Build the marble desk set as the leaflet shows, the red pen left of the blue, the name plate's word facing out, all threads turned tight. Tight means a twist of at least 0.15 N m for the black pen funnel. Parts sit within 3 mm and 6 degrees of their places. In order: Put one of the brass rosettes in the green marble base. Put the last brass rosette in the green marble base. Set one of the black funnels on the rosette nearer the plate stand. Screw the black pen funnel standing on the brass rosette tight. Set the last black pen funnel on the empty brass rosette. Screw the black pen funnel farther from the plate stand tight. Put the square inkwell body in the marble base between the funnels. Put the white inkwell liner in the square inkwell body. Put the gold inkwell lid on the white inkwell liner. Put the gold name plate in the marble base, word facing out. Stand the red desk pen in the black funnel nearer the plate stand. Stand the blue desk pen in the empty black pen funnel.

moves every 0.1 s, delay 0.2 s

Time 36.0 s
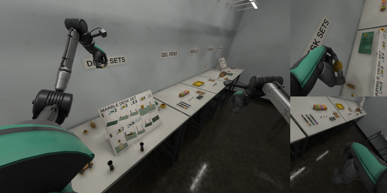C528 R621582359501600500550500587026t516519607i516576608m506543575r490540566l478539560e578548259 L436531398501600500487500401018t517477607i517431608m506456564r490458558l478459552e417547322 E535527

B537485508
B539484509
B540484509
B540484509
B541484509
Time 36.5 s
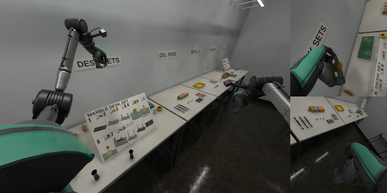C528 R621582359501600500550500587026t516519607i516576608m506543575r490540566l478539560e578547258 L436531398501600500487500401018t517477607i517431608m506456564r490458558l478459552e417547322 E535527

B542483509
B542483509
B542483509
B542483509
B543483509
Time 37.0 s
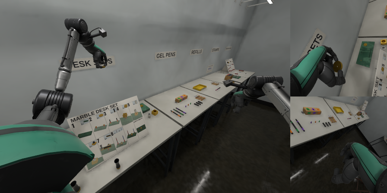C529 R621582359501600500550500587026t516519607i516576608m506543575r490540566l478539560e578547258 L436531398501600500487500401018t517477607i517431608m506456564r490458558l478459552e417547321 E535527

B543483510
B543482510
B543482509
B544483509
B543483509
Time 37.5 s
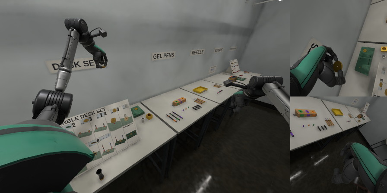C529 R621582359501600500550500587026t516519607i516576608m506543575r490540566l478539560e578547258 L436531398501600500487500401018t517477607i517431608m506456564r490458558l478459552e417547321 E535527

B542483509
B542483509
B542483510
B541484509
B540484509
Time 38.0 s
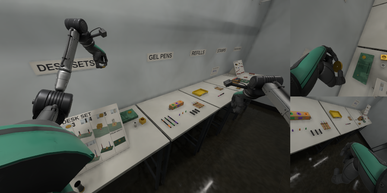C528 R621582359501600500550500587026t516519607i516576608m506543575r490540566l478539560e578547258 L436531398501600500487500401018t517477607i517431608m506456564r490458558l478459552e417547321 E535527

B540484508
B539484509
B538485508
B536485508
B535486508
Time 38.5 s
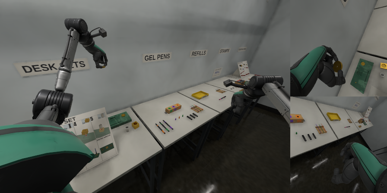C529 R621582359501600500550500587026t516519607i516576608m506543575r490540566l478539560e578547258 L436531398501600500487500401018t517477607i517431608m506456564r490458558l478459552e417547321 E535527

B534486508
B533487507
B532487507
B531488506
B529488506
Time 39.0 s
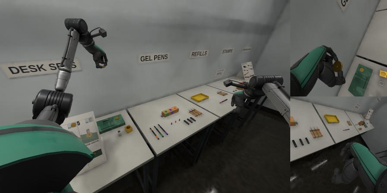C528 R621582359501600500550500587026t516519607i516576608m506543575r490540566l478539560e578547258 L436531398501600500487500401018t517477607i517431608m506456564r490458558l478459552e417547321 E535527

B527489506
B526490506
B524490505
B522491505
B521492505
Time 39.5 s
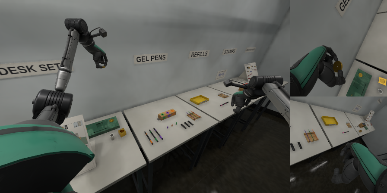C528 R621582359501600500550500587026t516519607i516576608m506543575r490540566l478539560e578547259 L436531398501600500487500401018t517477607i517431608m506456564r490458558l478459552e417547322 E535527

B519492504
B517493503
B515494503
B513495503
B511495503
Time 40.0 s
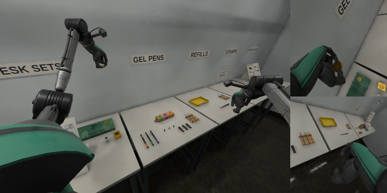C529 R621582359500600500550500587026t516519607i516576608m506543575r490540566l478539560e579547259 L436531398501600500487500401018t517477607i517431608m506456564r490458558l478459552e417547322 E535527

B510496502
B508497502
B505498501
B503498501
hold
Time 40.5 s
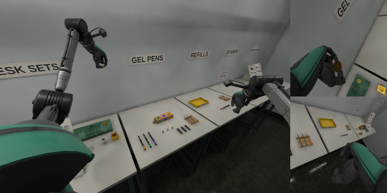C529 R621582359500600500550500587026t516519607i516576608m506543575r490540566l478539560e579547259 L436531398501600500487500401018t517477607i517431608m506456564r490458558l478459552e418547322 E535527

hold
hold
hold
hold
E500502
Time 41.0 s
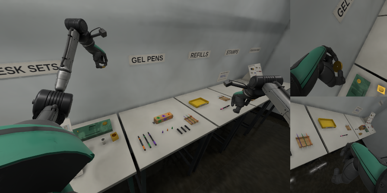C528 R621582359501600500550500587026t516519607i516576608m506543575r490540566l478539560e580547260 L436531398501600500487500401018t517477607i517431608m506456564r490458558l478459552e418547322 E535527

E500513
E500531
E500544
E500538
hold
hold
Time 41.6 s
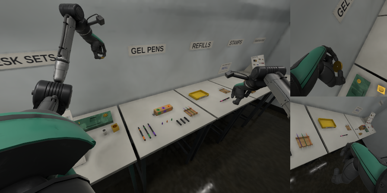C534 R621579359501600500550500587026t516519607i516576608m506543575r490540566l478539560e580545260 L436529398501600500487500401018t517477607i517431608m506456564r490458558l478459552e418545323 E535533

hold
hold
hold
hold
L499490498504496495500
L497481495508492490500
